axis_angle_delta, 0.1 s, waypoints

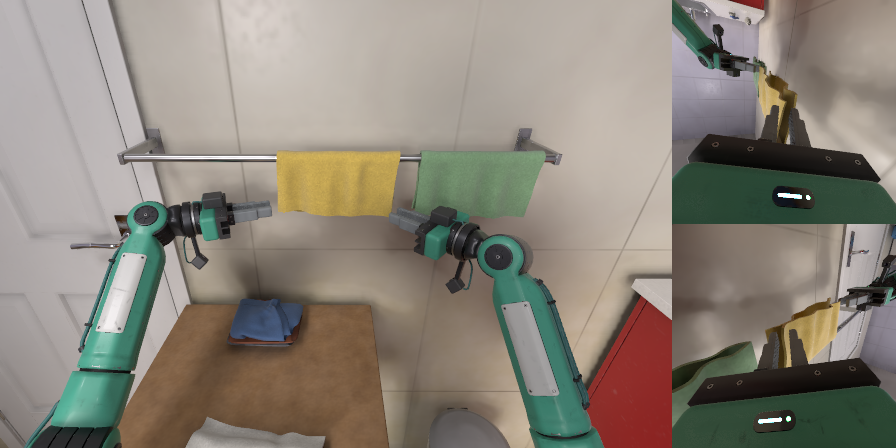R 738 -126 1160, 71 71 -1, -70 71 -8, 16. L 754 146 1169, 31 -95 1, 95 31 2, 16. Base. Head 0 28. Camera 148 0 1459, 88 0 -47, 0 -100 0

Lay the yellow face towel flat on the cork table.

right position: 1.2 1.2 0.0; rotation: -0.48 0.00 -0.88 0.1
left position: 0.6 -1.6 0.0; rotation: 0.15 -0.12 0.98 0.1
base: 0.1 0.0 0.0
head: 0.0 0.1
